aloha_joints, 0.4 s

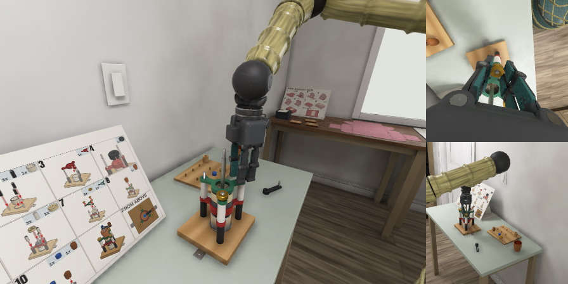R joints 113 41 45 111 -83 -57 -143, 689 -208 170, 1 1 -100, -40 92 0, 24. Torso joints 752. Base. Camera 768 244 423, 0 -94 -35, -100 -1 3
[1.977, 0.721, 0.786, 1.936, -1.444, -0.988, -2.496, 0.22, 0.752, 0.000, 0.000, 0.000]

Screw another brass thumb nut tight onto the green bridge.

[1.977, 0.721, 0.787, 1.935, -1.443, -0.988, -2.513, 0.16, 0.752, 0.000, 0.000, 0.001]
